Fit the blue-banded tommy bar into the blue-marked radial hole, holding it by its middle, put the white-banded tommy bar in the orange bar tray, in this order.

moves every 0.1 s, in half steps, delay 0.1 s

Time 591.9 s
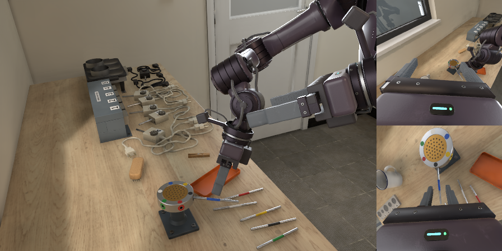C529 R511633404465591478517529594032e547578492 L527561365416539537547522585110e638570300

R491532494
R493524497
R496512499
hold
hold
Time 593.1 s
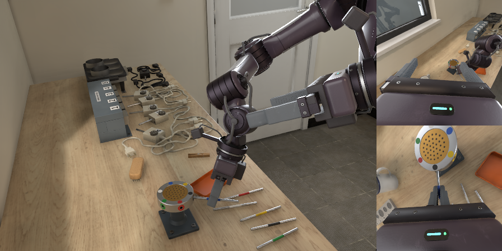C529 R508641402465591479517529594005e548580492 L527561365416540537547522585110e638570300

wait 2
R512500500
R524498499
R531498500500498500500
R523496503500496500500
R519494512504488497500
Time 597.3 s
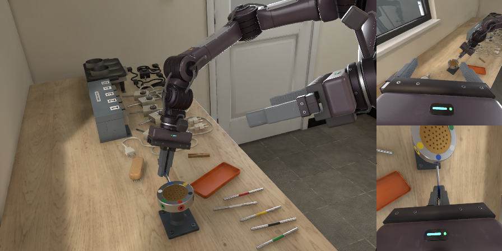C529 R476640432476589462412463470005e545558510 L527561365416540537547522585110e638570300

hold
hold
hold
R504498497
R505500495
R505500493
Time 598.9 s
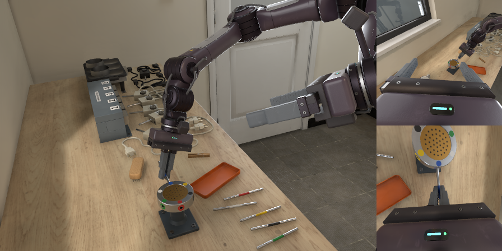C529 R477640430476589462412463469005e544558509 L527561365416540537547522585110e638570300

R505498493
R504498491
R505498493
R505498495
hold
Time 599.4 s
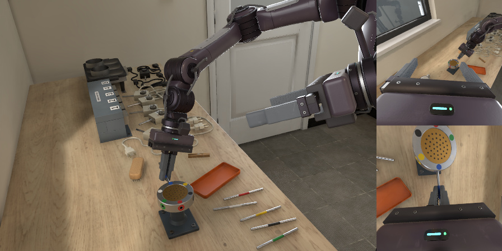C529 R478640428476589462412463469005e544558508 L527561365416540537547522585110e638570300

R504500497
hold
hold
R504498497500500500527
hold
R504498499
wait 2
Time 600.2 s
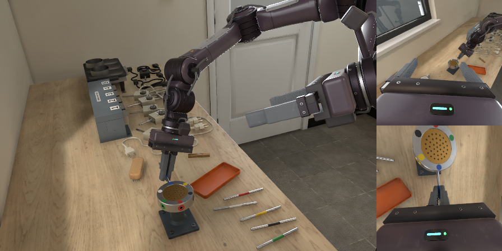C529 R478640428476589462412463470006e544559508 L527561365416540537547522585110e638570300

R502500500
hold
hold
hold
hold
R508476511
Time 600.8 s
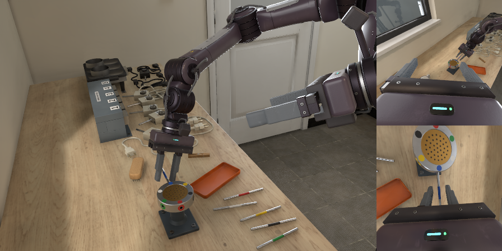C529 R478641427476589462412463469032e544559508 L527561365416540537547522585110e638570300

R516456519
R524456519498508500500
R531470512495518497500
R533486503495526495500
R532498496493530495500
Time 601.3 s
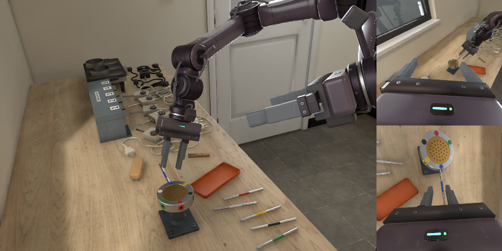C529 R483632431473589462409464479032e546556515 L528561365416540537547522585110e638570300

R531506492493534493500
R533510491493534493500
R533510491493534493500
R535512491493534493497 L504498501
R535512491493534495500
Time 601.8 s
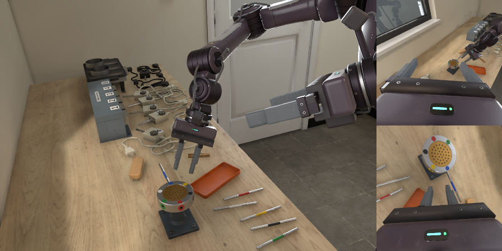C529 R492634429467588466406469511032e549559518 L527561365416540537547522585110e638570300

R535512491493534495500
R533510491493534493500
R533510491493534493500
R535512491495534495500
R535512491495534495500
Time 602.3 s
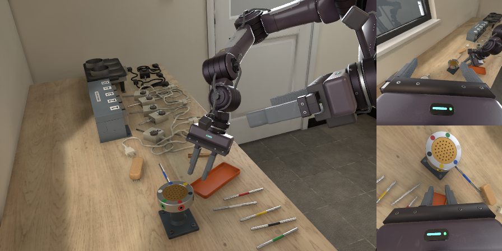C529 R501638426462588472413476543029e551563517 L527561365416540537547522585110e638570300

R535512493493534493500
R535510493493534493500
R535512493493534493500
R533510491493534495500
R535512491495534495500
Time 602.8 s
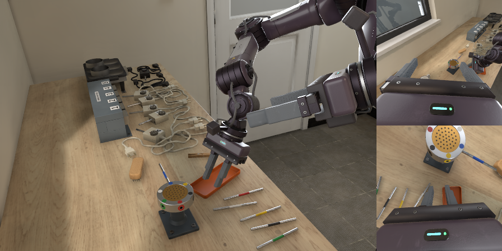C529 R509641424459589478428484568029e551569514 L528561365416540537547522585110e638570300

R535512493494534493500
R535512493493534493500e496520472
R535510493493536493500e496520470
R535512493493536493500
R535512493493534495497
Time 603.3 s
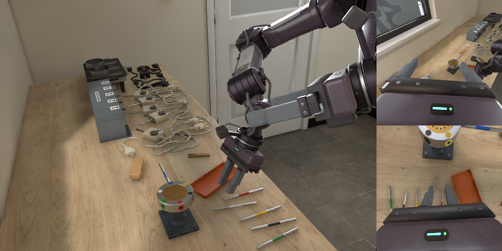C529 R519645421459590487457493590029e550575507 L527561365416540537547522585110e638570300

R533510493495532495500
R531510494495530495500e495514464
R525508495495524495500e492504471
R518506496497518496500e490498480
R510502500e491494487
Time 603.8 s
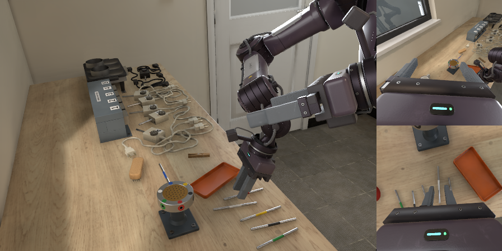C529 R527648419460591493482500598026e550580499 L528561365416540537547522585110e638570300

Re493490495
hold
hold
hold
R496512501
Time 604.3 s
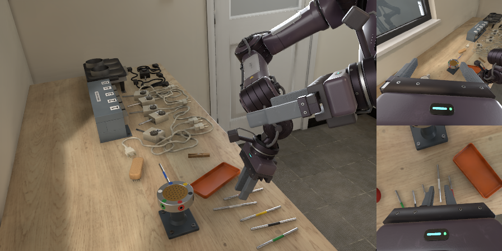C529 R527648419460592494484500599026e549578497 L528561365416540537547522585110e638569300

R492526500498500500497
R488532500
R488530500
R492526500
R494518501500500500497
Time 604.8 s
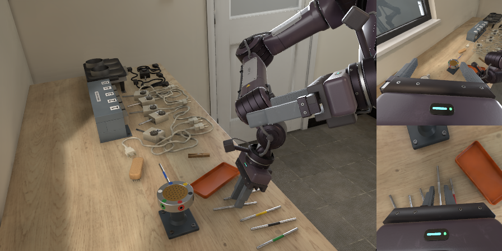C529 R524655418460592493484500599023e550579498 L527561365416540537547522585110e638569300

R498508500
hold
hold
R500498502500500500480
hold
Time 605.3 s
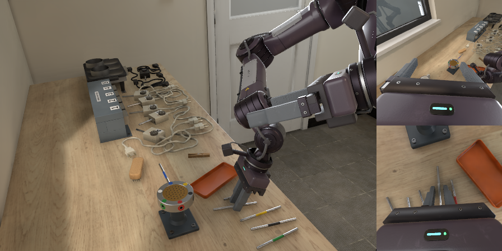C529 R524657418460592494484500599014e550579498 L528561365416540537547522585110e638569300

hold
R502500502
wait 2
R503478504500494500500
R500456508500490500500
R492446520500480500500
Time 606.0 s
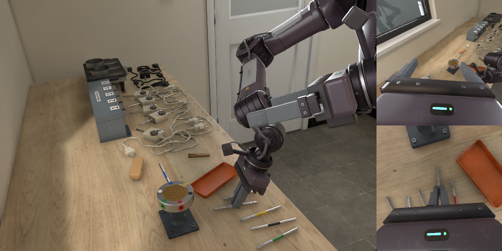C529 R524657418461592494484500599005e550579499 L528561365416540537547522585110e638569300

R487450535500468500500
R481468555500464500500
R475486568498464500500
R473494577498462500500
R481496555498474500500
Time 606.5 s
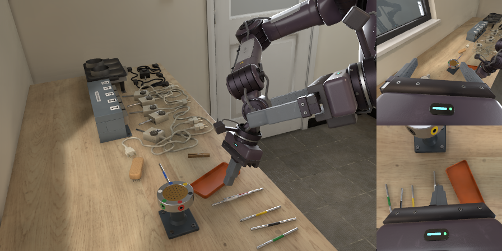C529 R519646429464592483456500590000e552568516 L528561365416539537548522585110e638569300

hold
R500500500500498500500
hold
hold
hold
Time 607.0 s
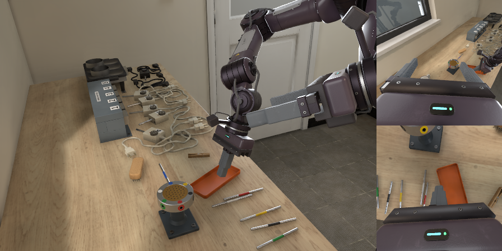C529 R516645436466591478446500584000e556564524 L527561365416540537547522585110e638569300

hold
R504500491500506500510
R503502477500512500514
R506506462500518500500
R507506456500522500521
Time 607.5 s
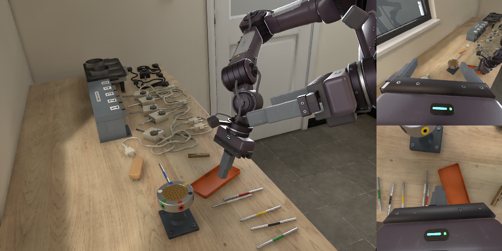C529 R517646434465591479450500586000e555566521 L528561365416540537547522585110e638569300

R508506458502522500500
R507504464502518500515
R507502472500514500500
R505502485500510500500
R503500493
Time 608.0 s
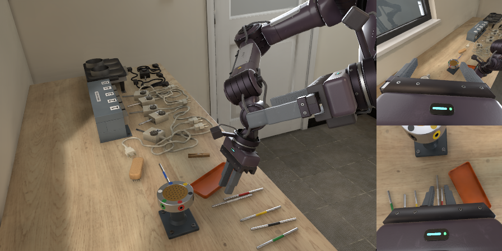C529 R518648423463592486466500594024e550572508 L527561365416540537547522585110e638569300

hold
hold
hold
R496514499
R489528496498500500497
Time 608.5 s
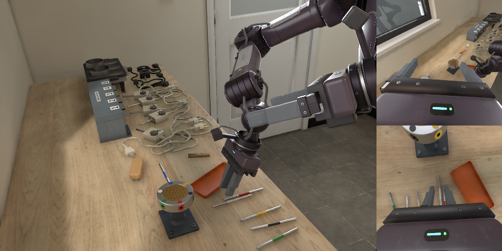C529 R518648422462592487468500595024e549573506 L528561365416540537547522585110e638569300

R489534496
R489530496
R491526498500500502500
R494518499
R498508500
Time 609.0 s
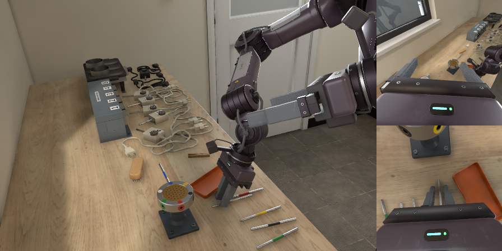C529 R515657421462592487468500595021e550575505 L527561365416540537547522585110e638569300

R500502502
hold
R501500504500500500479
hold
hold
R502500502
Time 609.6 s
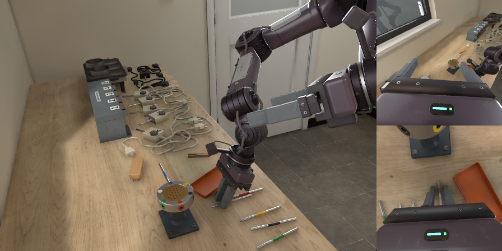C529 R514657421462592487468500595017e550575505 L528561365416540537547522585110e638569300

hold
hold
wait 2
R502478502500496500500
R501458504500492500500
R493446518500482500500
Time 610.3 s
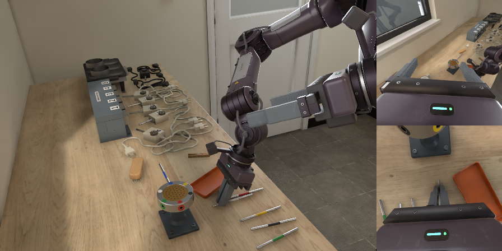C529 R515656421462592487467500594005e550575505 L527561365416540537547522585110e638569300

R487448535500470500500
R479464557498466500500
R474486571498466500500
R475502566498470500500
R480512553500474500500
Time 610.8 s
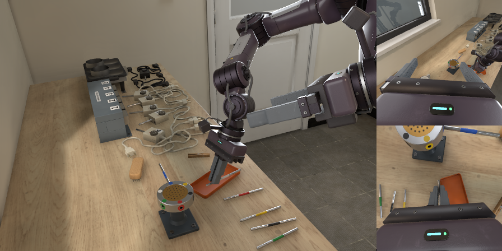C529 R510646432466591477444500583005e553565519 L528561365416539537547522585110e638569300

R488518533500480500500
R495516517500488500500
R500508508
R501502504
hold
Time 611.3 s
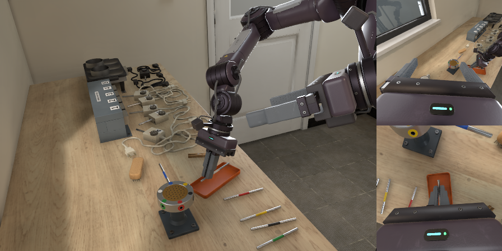C529 R506649440471591472432500573005e557563526 L527561365416540537547522585110e638569300

hold
hold
R504514499500502500500
R504528497500504500500
R504530497
R504524499
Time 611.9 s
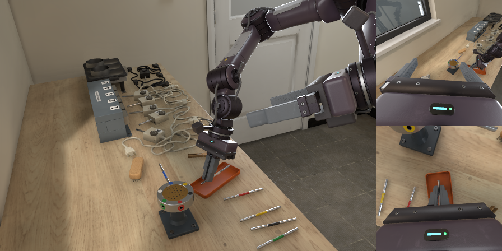C529 R507653440470591473433500574005e557564525 L527561365416540537547522585110e638569300

R502512502
R502502502
hold
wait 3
R502498498
hold
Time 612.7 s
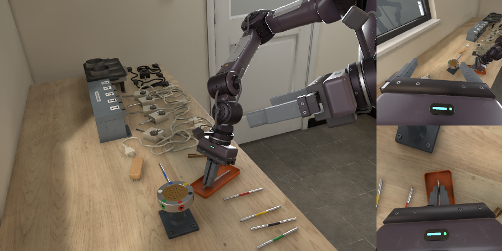C529 R507656440470591473433500574005e557565524 L527561365416540537547522585110e638569300

hold
hold
R502500502500500500517
hold
hold
hold
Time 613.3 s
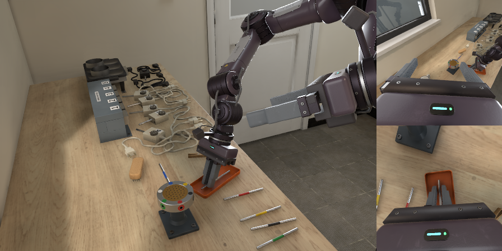C529 R507656440470591473433500574012e557566524 L527561365416540537547522585110e638569300

hold
hold
R504488501500500502504
R507468507
R510446510500500500506
R513432512
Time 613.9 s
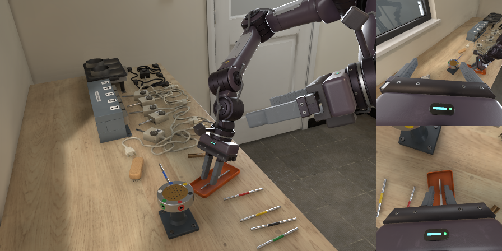C529 R507653440469591473433500574026e558564525 L527561365416540537547522585110e638569300

R512424510500500500506
R512420508
R510428508
R507448507
R505472503
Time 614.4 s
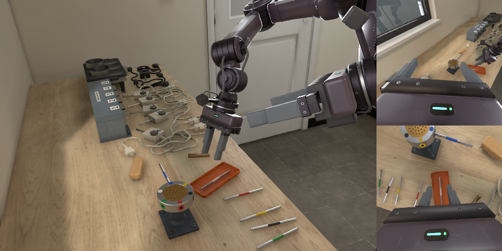C529 R510632443469591473433500574038e559557530 L528561365416540537547522585110e638569300

R502488502
R502496500500500500503
R502498500
hold
hold
hold
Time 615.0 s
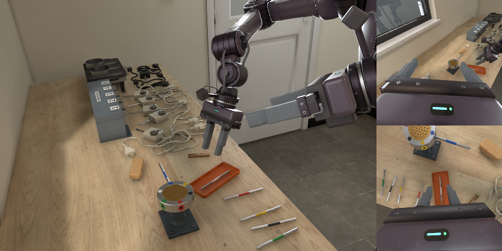C529 R511630443470591473433500575038e559555531 L527561365416540537547522585110e638569300

hold
hold
hold
hold
hold
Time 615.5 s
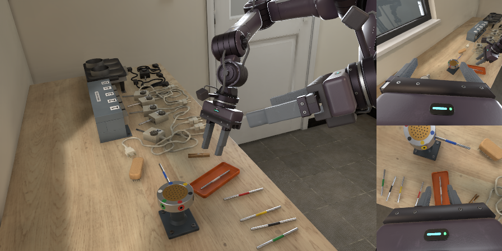C529 R511630443470591473433500575041e559555531 L527561365416540537547522585110e638569300

hold
hold
hold
hold
hold
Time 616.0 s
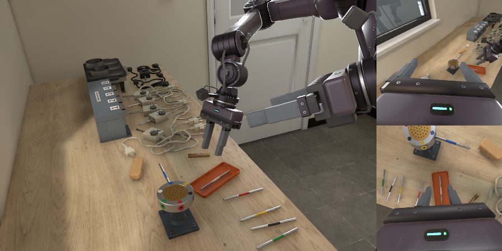C529 R511630443470591473433500575041e559555531 L527561365416540537547522585110e638569300

done
